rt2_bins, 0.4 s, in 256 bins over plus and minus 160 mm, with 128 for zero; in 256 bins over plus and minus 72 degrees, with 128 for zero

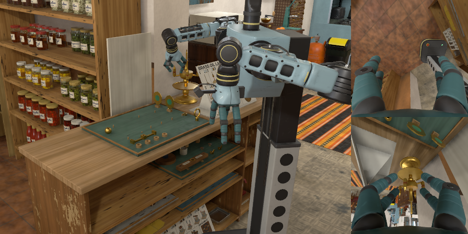R 236 -585 253, -25 -48 -84, 88 -47 1, 46, tips 18 -31 131, 19 31 131, -19 30 131, -19 -31 131. L 263 428 335, 0 0 -100, 0 -100 0, 112, tips 19 66 131, 19 -66 131, -19 -66 131, -19 66 131. Base. Camera 552 1350 751, -15 -92 -37, -99 16 1

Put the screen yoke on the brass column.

0 164 187 96 135 124 114 150 128 128 128 128 128 128 128 128 128 128 128 128 128 128 128 128 128 128 0 128 128 128 128 128 128 128 128 128 128 128 128 128 128 128
